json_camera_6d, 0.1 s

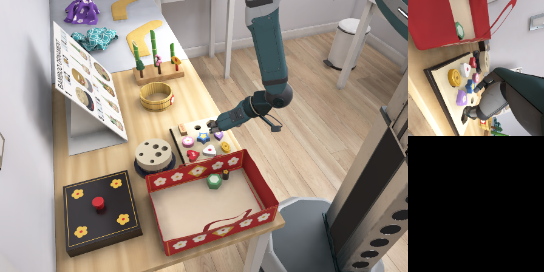R 52 -25 1030, -28 20 94, -90 29 -33, 25, tips 15 19 124, 15 74 125, 7 44 74. Base. Camera 780, 0 -70 -71
{"arm": {"position": [0.052, -0.025, 1.030], "rotation": [0.341, 0.934, -0.102, -0.897, 0.292, -0.331], "gripper": 0.025, "thumb": [0.015, 0.019, 0.124], "index": [0.015, 0.074, 0.125], "middle": [0.007, 0.044, 0.074]}, "base": [0.000, 0.000, 0.000]}

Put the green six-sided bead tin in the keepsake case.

{"arm": {"position": [0.064, -0.026, 0.989], "rotation": [0.329, 0.936, -0.128, -0.887, 0.260, -0.382], "gripper": 0.030, "thumb": [0.015, 0.016, 0.124], "index": [0.015, 0.078, 0.125], "middle": [0.007, 0.044, 0.073]}, "base": [0.000, 0.000, 0.000]}
